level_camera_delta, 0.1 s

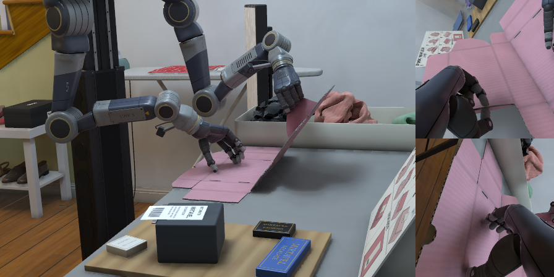R 30 448 1662, 43 84 -33, 66 -3 75, 79, tips 15 -1 124, 21 95 126, 4 93 125, -13 94 122, -28 95 107. L 228 323 1707, 31 94 -13, 23 5 97, 0, tips 15 -32 109, 20 -47 106, 6 -44 63, -10 -44 54, -22 -42 51. Base. Camera 1225, -1 22 98, 100 4 0

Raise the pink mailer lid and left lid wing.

R498511499498501504485t504502501i504493501m500499500r500500500l500500500 L520509491502500507500t500502500i500498501m500500500r500500501l501501501 B500500500
